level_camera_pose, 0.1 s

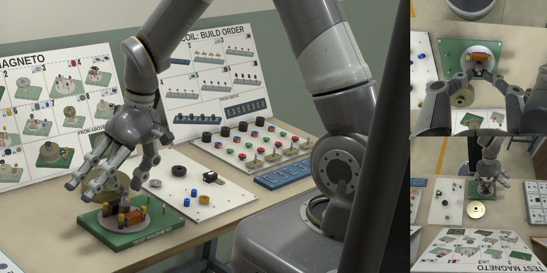R -86 678 1259, -5 100 -4, -71 -7 -70, 19, tips 0 -24 175, 30 124 157, 0 19 177, -30 120 161. Camera 778, 5 40 91, 99 -11 0
R479670565495600496429493430019t500500500i500500500m500500500r500500500

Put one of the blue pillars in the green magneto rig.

R483665569495600496427494432006t500508497i500496504m500489496r500501499
